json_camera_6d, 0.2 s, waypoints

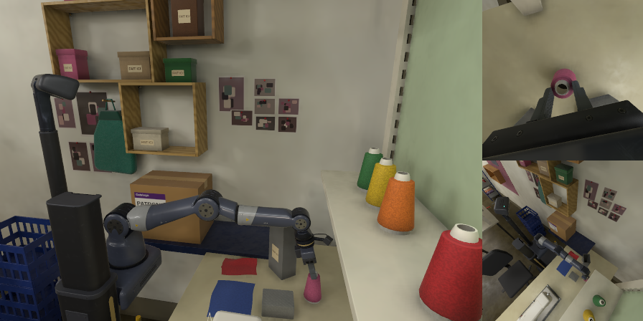R 271 423 1063, 26 94 21, -14 26 -96, 36. Camera 807, 0 -96 -26
{"arm": {"position": [0.271, 0.423, 1.063], "rotation": [0.956, -0.219, -0.193, -0.135, 0.255, -0.957], "gripper": 0.036}}

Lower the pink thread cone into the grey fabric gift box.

{"arm": {"position": [0.270, 0.416, 1.063], "rotation": [0.957, -0.218, -0.193, -0.135, 0.255, -0.957], "gripper": 0.026}}
